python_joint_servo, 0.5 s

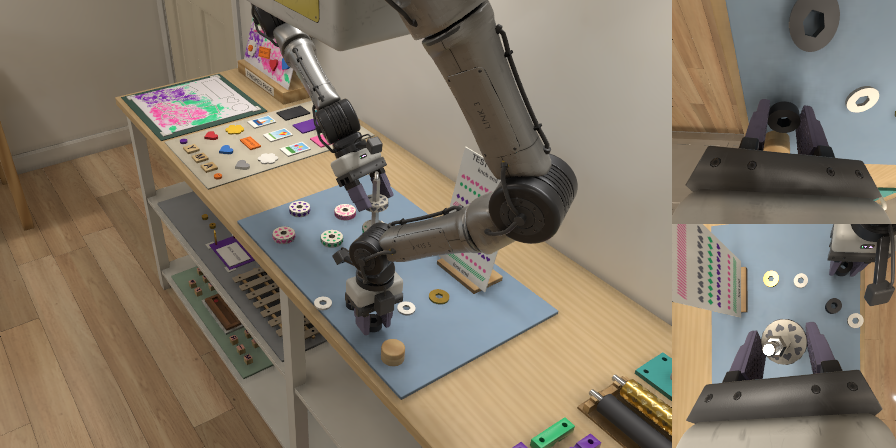R joints -32 33 -71 109 -2 -32 -30, -106 -7 983, -8 65 -76, 99 13 1, 51. L joints -22 30 -61 93 -7 -56 -28, 14 161 841, 0 0 -100, -99 12 0, 35. Torso joints 759. Camera 592 902 1737, -45 -68 -58, -83 55 0
right.servo_j([-0.563, 0.574, -1.237, 1.909, -0.034, -0.566, -0.530])
right.gripper.move(0.051)
left.servo_j([-0.389, 0.527, -1.058, 1.620, -0.121, -0.986, -0.496])
left.gripper.move(0.035)
torso.move(0.759)

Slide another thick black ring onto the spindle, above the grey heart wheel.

right.servo_j([-0.447, 0.567, -1.319, 1.724, 0.096, -0.333, -0.556])
right.gripper.move(0.061)
left.servo_j([-0.460, 0.567, -1.096, 1.881, -0.187, -1.190, -0.518])
left.gripper.move(0.032)
